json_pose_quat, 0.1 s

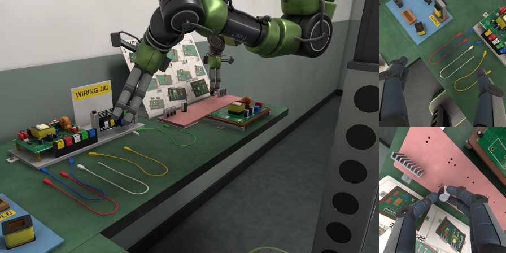R 518 -221 76, 0 0 -100, -71 71 -1, 15, tips 0 -16 145, 12 15 147, -12 16 146. L 283 489 214, 30 40 -87, 73 -68 -6, 126, tips 0 75 145, 12 -74 147, -12 -74 147. Base. Camera -206 908 418, 56 -74 -37, -80 -60 1
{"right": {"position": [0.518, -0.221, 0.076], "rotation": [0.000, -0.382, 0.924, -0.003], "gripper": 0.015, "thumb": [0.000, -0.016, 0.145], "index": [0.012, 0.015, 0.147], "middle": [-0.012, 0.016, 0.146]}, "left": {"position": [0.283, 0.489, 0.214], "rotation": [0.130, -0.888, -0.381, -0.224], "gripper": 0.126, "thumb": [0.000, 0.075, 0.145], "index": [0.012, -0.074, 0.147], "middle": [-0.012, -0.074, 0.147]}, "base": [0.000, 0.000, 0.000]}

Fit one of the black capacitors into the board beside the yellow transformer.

{"right": {"position": [0.477, -0.180, 0.106], "rotation": [0.000, -0.382, 0.924, 0.004], "gripper": 0.001, "thumb": [0.000, -0.008, 0.142], "index": [0.012, 0.008, 0.144], "middle": [-0.012, 0.010, 0.144]}, "left": {"position": [0.282, 0.489, 0.214]}}
